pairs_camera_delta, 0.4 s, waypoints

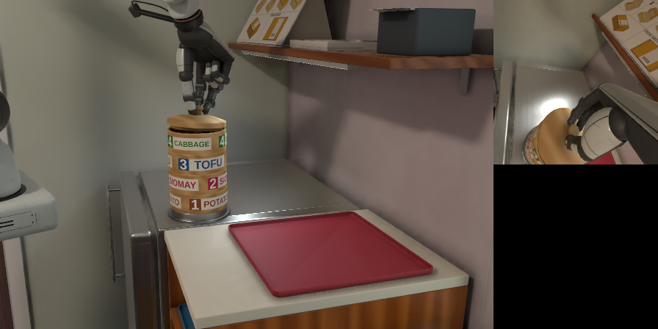R -118 -140 1188, -4 99 17, 42 -13 90, 18, tips 22 47 176, 34 86 177, 8 85 178, -14 61 79, -31 59 72. Base. Camera 440, 0 -97 -26

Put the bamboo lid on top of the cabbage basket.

position x=-2 y=+7 z=-4 rotation rx=+3.4 ry=+0.4 rz=-1.4 grip=-14 thumb thumb_x=+0 thumb_y=+6 thumb_z=-1 index index_x=-1 index_y=-2 index_z=+0 middle middle_x=+0 middle_y=-3 middle_z=-1 ring ring_x=-1 ring_y=+0 ring_z=+0 little little_x=+1 little_y=+0 little_z=+1 | base forward=+0 left=+0 turn_left=+0.0
